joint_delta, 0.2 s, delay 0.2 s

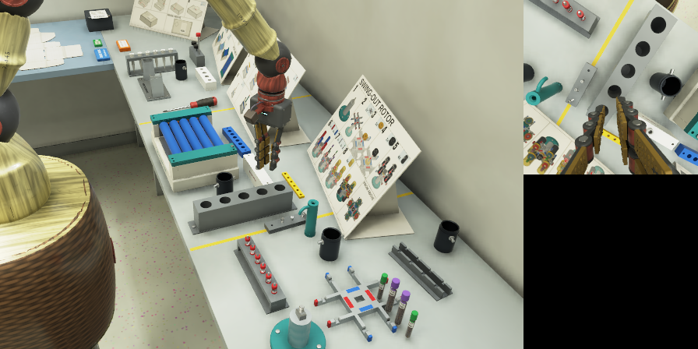R joints -11 25 35 83 0 38 -25, 619 116 167, 0 0 -100, -58 81 0, 17. Torso joints 338. Base. Camera 205 -851 886, 31 75 -59, 93 -36 3

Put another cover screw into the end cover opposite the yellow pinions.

R535510500493496497159500 B500500500
